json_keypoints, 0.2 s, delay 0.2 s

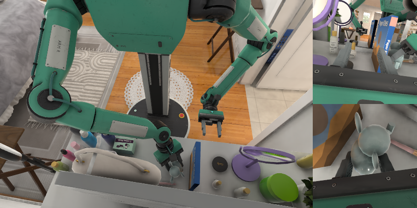R 491 183 44, 40 38 -83, 68 -73 0, 47. L 337 326 105, 98 0 20, 0 -100 0, 55. Camera 672 163 831, -53 -12 -84, -15 99 -5
{"right": {"points": [442.2, 137.7, 143.8, 467.7, 207.6, 43.9, 513.3, 158.9, 43.8]}, "left": {"points": [219.5, 326.2, 80.9, 336.8, 288.5, 105.3, 337.1, 363.0, 105.4]}}

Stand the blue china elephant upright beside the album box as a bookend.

{"right": {"points": [442.6, 137.3, 141.7, 471.1, 204.5, 42.3, 510.3, 163.1, 41.9]}, "left": {"points": [219.4, 326.3, 81.1, 336.7, 288.6, 105.5, 337.0, 363.1, 105.6]}}
